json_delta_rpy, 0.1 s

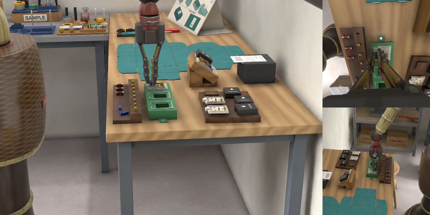R 531 101 64, 0 0 -100, 100 9 0, 7. Base. Camera 569 -1565 603, 0 93 -36, 100 0 -1

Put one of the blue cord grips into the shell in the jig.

{"arm": {"position": {"x": -0.3, "y": 0.1, "z": -2.2}, "grip": 0.00}}
